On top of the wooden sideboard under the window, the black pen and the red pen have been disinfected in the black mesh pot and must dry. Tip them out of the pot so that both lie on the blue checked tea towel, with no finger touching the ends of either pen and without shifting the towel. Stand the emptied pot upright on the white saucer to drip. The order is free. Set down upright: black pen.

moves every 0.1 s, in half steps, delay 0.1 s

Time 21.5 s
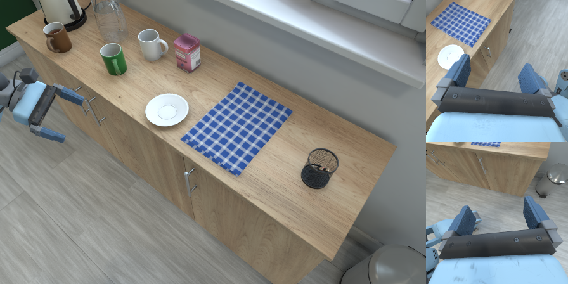C556 R471635235525556579596497472094e457658112 L416644366584552487475517405094e319699350

hold
L517504500
L543508499498500499500
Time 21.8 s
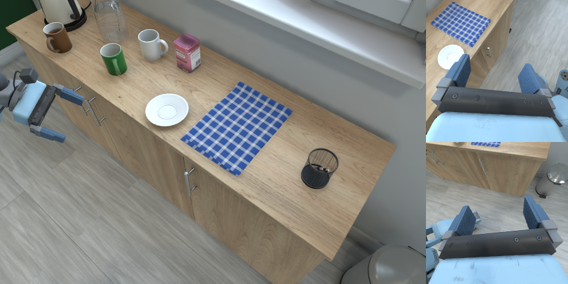C556 R471635235525556579596497472094e457658112 L416644366584552487475517405094e319699350

L569512501495500496500
L589516501495500494500
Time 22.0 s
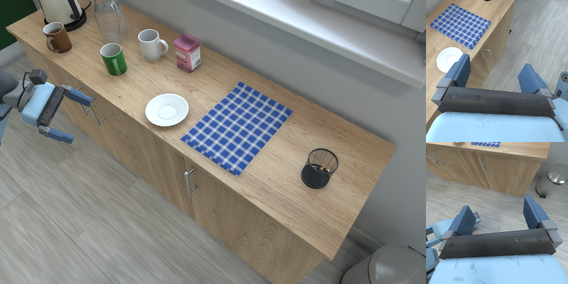C556 R471635235525556579596497472094e457658112 L423646366585551486475516405094e321699352

L600520499496502495500
L606520498496502495500
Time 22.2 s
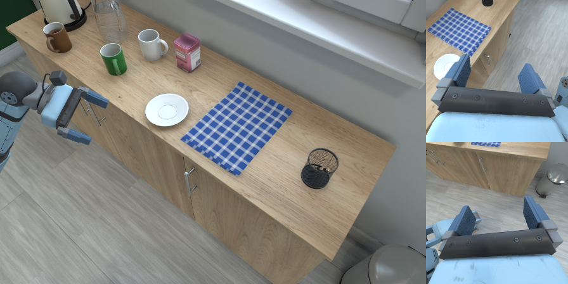C556 R471635235525556579596497472094e457658112 L433648366586549485475515404094e326699356

L606520498495500494500
L606520498495500494500
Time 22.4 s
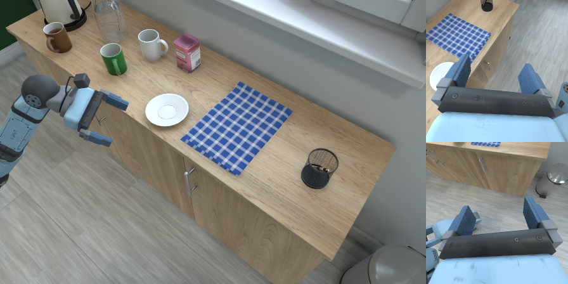C556 R471635235525556579596497472094e457658112 L445650366586547483474514404094e333698360

L606522498495500494500e575506516
L606522498495500494500e578506508
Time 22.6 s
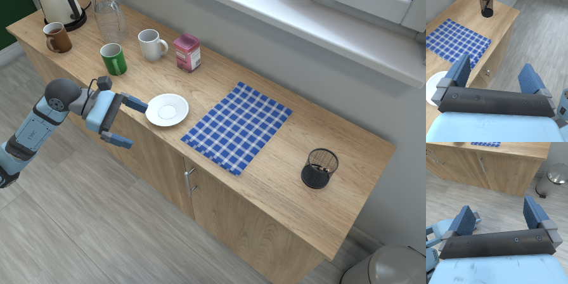C556 R471635235525556579596497472094e457658112 L457652365587545482474512404094e341698363

L606522498495500494500e578504505
L606522498495500494500e579504501
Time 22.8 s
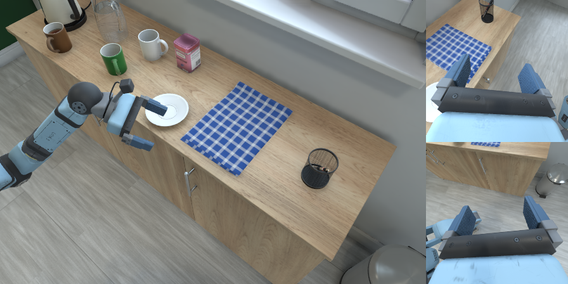C556 R471635235525556579596497472094e457658112 L468655365588543481474511404094e349699364

L606524498494500495500e581504495
L606524498494500495500e582504490
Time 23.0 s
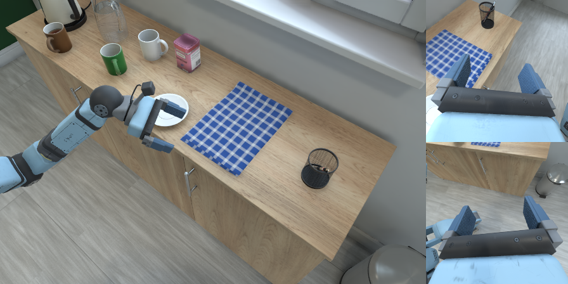C556 R471635235525556579596497472094e457658112 L480657365589541480474509404094e358699364

L604522497495502494500e579504486
L604524497495502494500e580502482
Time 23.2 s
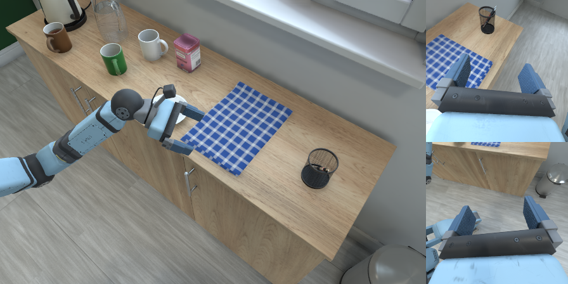C556 R471635235525556579596497472094e457658112 L492660365590539479474507404094e367700363

L604524497495500494500e581500478
L607526496495500494500e581496475
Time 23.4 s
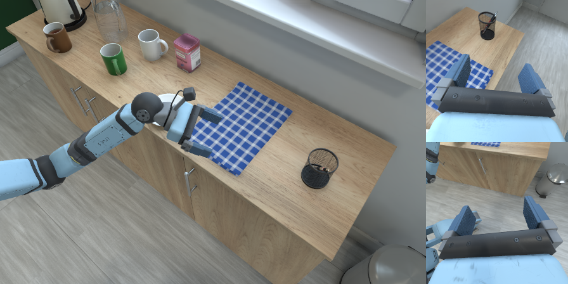C556 R471635235525556579596497472094e457658112 L503663364590537477473506404094e376700362

L607526496495500494500e582494473
L604526497495500494500e581490470
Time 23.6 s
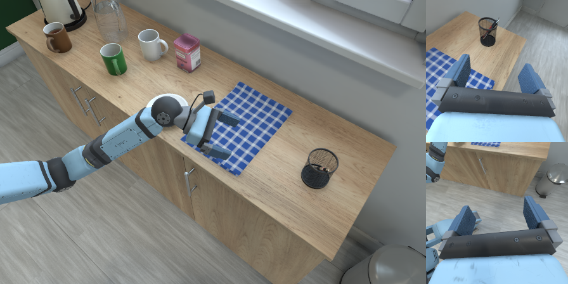C556 R471635235525556579596497472094e457658112 L515666364591534476473505404094e385699359

L602526496495500494500e580486469
L600526496494500495500e578482471
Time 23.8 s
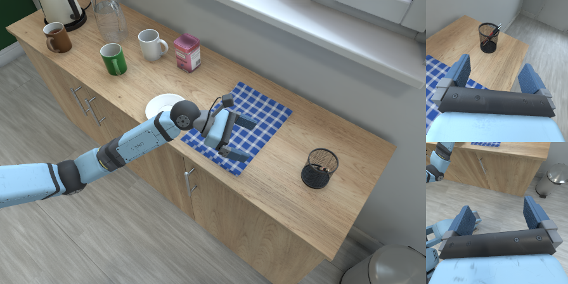C556 R471635235525556579596497472094e457658112 L527669364592531476473504404094e394698356

L591524495495500496500e572480473
L580520496496500495500e563478475
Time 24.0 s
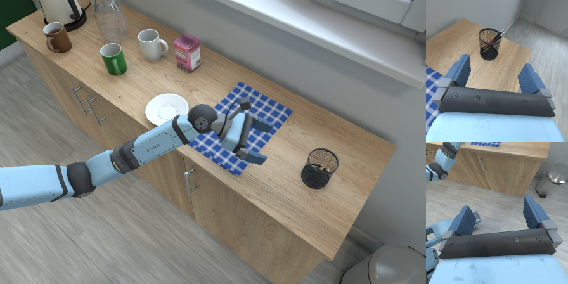C556 R471635235525556579596497472094e457658112 L538672363592529475473502404094e403696353

L564516497496500495500e551480478
L551516498e541482481
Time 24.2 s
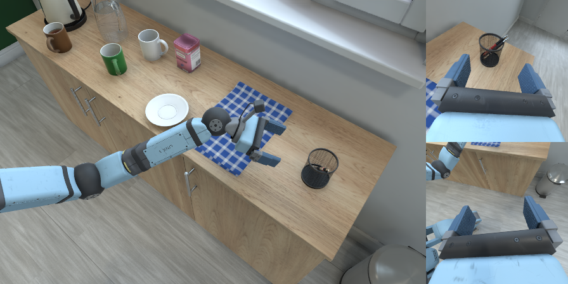C556 R471635235525556579596497472094e457658112 L546674363593527474473501404094e410693351

L538512498498498499500
L524506498
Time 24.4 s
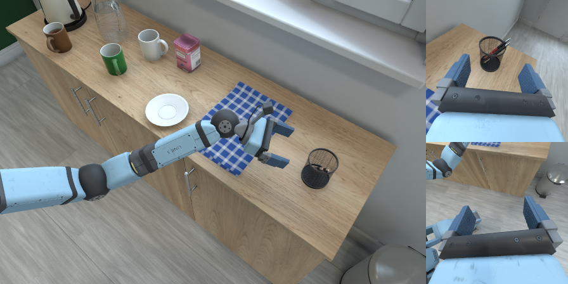C556 R471635235525556579596497472094e457658112 L551675363593527474473501404094e415691349

L511502498498500499500
hold
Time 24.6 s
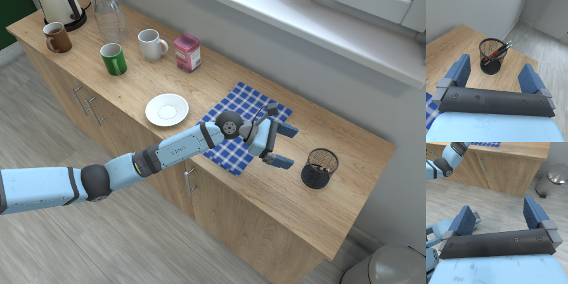C556 R471635235525556579596497472094e457658112 L553676362593526474473500404094e417690347

hold
L502504501
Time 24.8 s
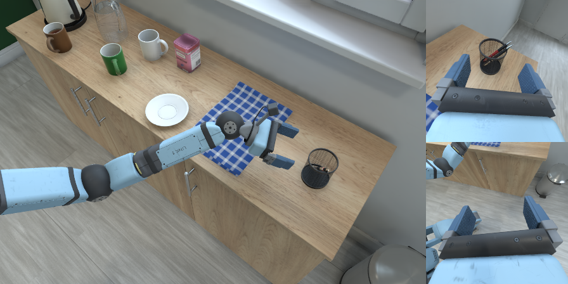C556 R471635235525556579596497472094e457658112 L553676362593526474473500404094e418690347

L506524502
L514548501
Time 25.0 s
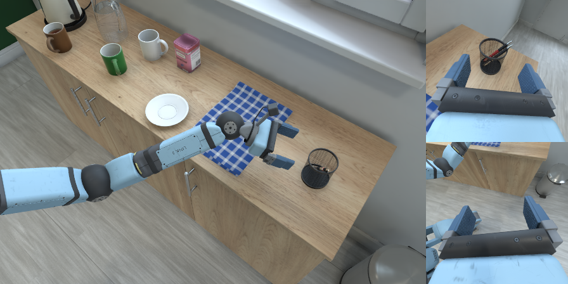C556 R471635235525556579596497472094e457658112 L554677363593526474473500404094e418690347

L531568498
L548574495
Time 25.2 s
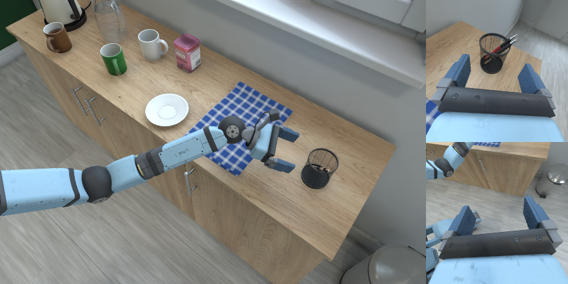C556 R471635235525556579596497472094e457658112 L556683363593526474473500404094e418690346

L560562489
L565546486
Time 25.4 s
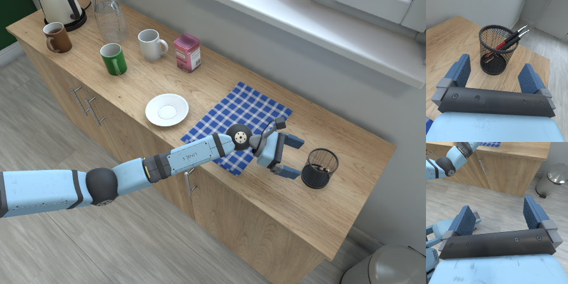C556 R471635235525556579596497472094e457658112 L562691362593526473473500404094e422688344

L561530485
L552518486
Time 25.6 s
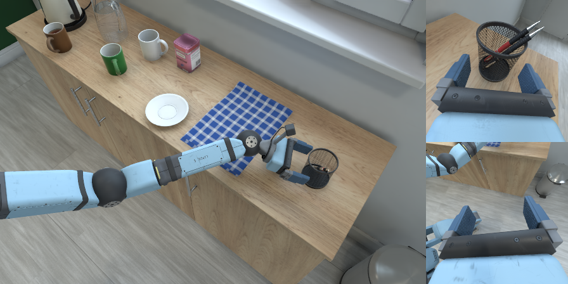C556 R471635235525556579596497472094e457658112 L569696360593526473473500404094e430683340

L541512488
L530508490
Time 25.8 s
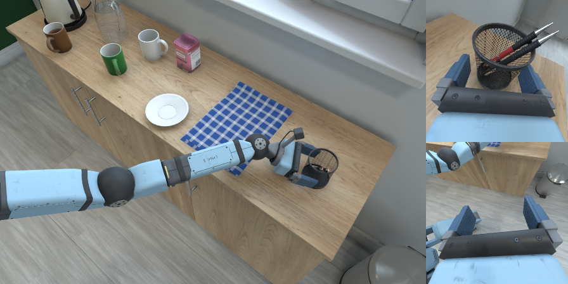C556 R471635235525556579596497472094e457658112 L574697359593525473473500404094e436677338

L516504495
hold
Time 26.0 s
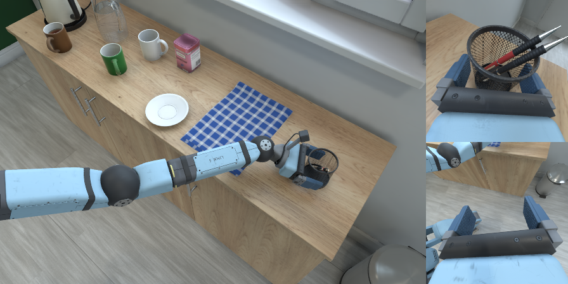C556 R471635235525556579596497472094e457658112 L577698358593526474473500404094e440673336

hold
L500500500500500500477
L500500500
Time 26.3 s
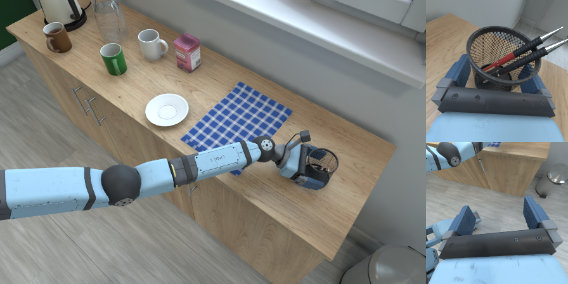C556 R471635235525556579596497472094e457658112 L577698358593526474473500404094e441672336

hold
hold
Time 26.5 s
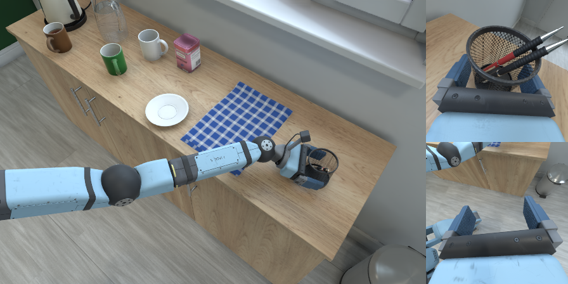C556 R471635235525556579596498472094e457658112 L577698358593526474473500404081e441672336

L500496500
L500480500
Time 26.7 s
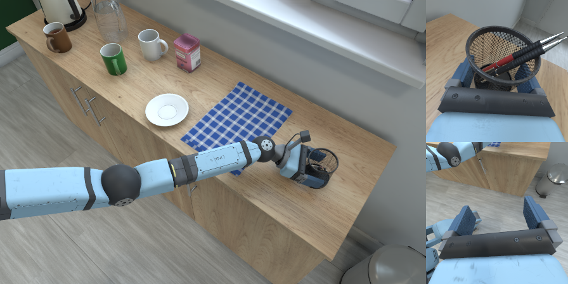C556 R471635235525556579596498472094e457658112 L577698358593526474473500404079e441672336

L500462500
L500458500e493508502
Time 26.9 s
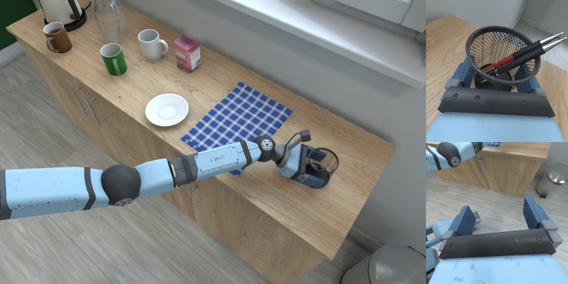C556 R471635235525556579596498472094e457658112 L577697358593526474473500404079e441672336

L500466500e496506499
L500480500
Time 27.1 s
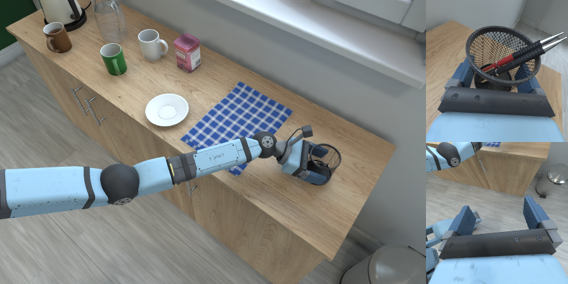C556 R471635235525556579596497472094e457658112 L577692358593526474473500404079e440673337

hold
hold
